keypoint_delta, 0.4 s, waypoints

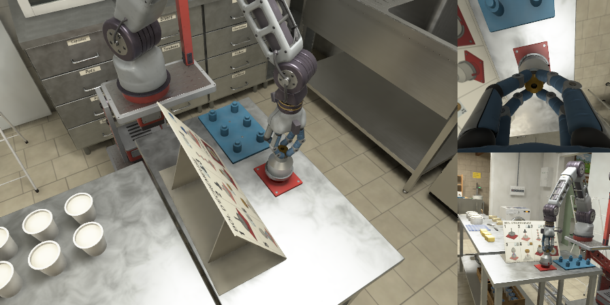R 145 668 606, 0 100 -1, 94 0 34, 5, tips 19 -10 146, 18 11 146, -18 11 146, -18 -10 147. Base. Camera 1657, 0 75 66, 100 1 0

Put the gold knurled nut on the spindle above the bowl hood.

R500500500507500520493500481t499504498i500493497m500492497r500508497 B500500500
